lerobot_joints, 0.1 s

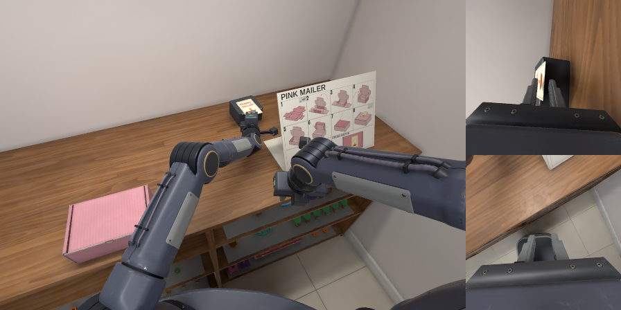R joints -31 11 -7 123 -33 45 45, 384 -126 158, 26 0 -97, 0 -100 0, 30. L joints -18 85 -2 45 33 -33 -128, 831 -29 77, 98 -6 -18, -19 -9 -98, 20. Torso joints 551. Base. Camera 52 4 684, 67 5 -74, 7 -100 0
{"right_j1.pos": -31.2, "right_j2.pos": 11.0, "right_j3.pos": -6.8, "right_j4.pos": 122.6, "right_j5.pos": -33.0, "right_j6.pos": 45.1, "right_j7.pos": 45.1, "right_grip.pos": 27, "left_j1.pos": -17.7, "left_j2.pos": 84.9, "left_j3.pos": -1.8, "left_j4.pos": 45.3, "left_j5.pos": 33.2, "left_j6.pos": -32.7, "left_j7.pos": -127.9, "left_grip.pos": 19, "t1.pos": 551.5, "forward.pos": 0.0, "left.pos": 0.0, "turn_left.pos": 0.0}

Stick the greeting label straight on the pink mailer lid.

{"right_j1.pos": -31.1, "right_j2.pos": 11.1, "right_j3.pos": -6.9, "right_j4.pos": 122.5, "right_j5.pos": -33.0, "right_j6.pos": 45.1, "right_j7.pos": 45.0, "right_grip.pos": 27, "left_j1.pos": -17.7, "left_j2.pos": 85.2, "left_j3.pos": -1.9, "left_j4.pos": 44.5, "left_j5.pos": 33.5, "left_j6.pos": -32.2, "left_j7.pos": -128.3, "left_grip.pos": 0, "t1.pos": 551.5, "forward.pos": -0.1, "left.pos": 0.0, "turn_left.pos": 0.0}
